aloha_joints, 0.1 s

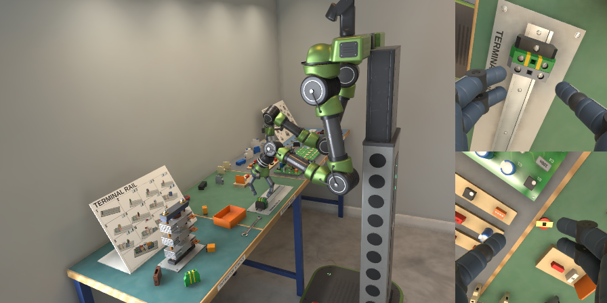R joints -8 9 117 -33 -100 -136, 515 -220 160, -1 0 -100, -64 77 1, 52, tips 0 -35 146, 12 34 147, -12 34 147. L joints -12 -20 130 -18 -75 -156, 385 191 75, -1 3 -100, 98 22 0, 49, tips 0 34 145, 12 -33 146, -12 -33 146. Torso joints 657. Base. Camera -297 1515 779, 52 -80 -31, -85 -51 -10
[-0.218, -0.345, 2.276, -0.311, -1.303, -2.727, 0.39, 0.000, 0.034, 0.145, 0.012, -0.033, 0.146, -0.012, -0.033, 0.146, -0.137, 0.153, 2.045, -0.584, -1.750, -2.370, 0.41, 0.000, -0.035, 0.146, 0.012, 0.034, 0.147, -0.012, 0.034, 0.147, 0.657, 0.000, 0.000, 0.000]

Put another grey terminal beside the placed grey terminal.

[-0.240, -0.155, 2.166, -0.296, -1.376, -2.758, 0.41, 0.000, 0.035, 0.145, 0.012, -0.033, 0.146, -0.012, -0.034, 0.147, -0.136, 0.155, 2.041, -0.583, -1.749, -2.369, 0.41, 0.000, -0.035, 0.146, 0.012, 0.034, 0.147, -0.012, 0.034, 0.147, 0.657, 0.000, 0.000, 0.000]
